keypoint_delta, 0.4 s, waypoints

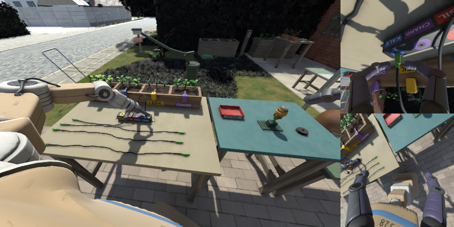R 318 141 127, -4 90 44, 76 31 -57, 126, tips 0 -74 146, 0 74 147. L -159 495 549, 39 80 46, -79 3 61, 27, tips 0 22 130, 0 -21 131. Base. Head 29 42. Camera 1359, 0 67 74, 100 0 0

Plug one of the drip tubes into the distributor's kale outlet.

R500500500500500500500500500 L501499502504501496497501502t500498500i500503499 B500500500
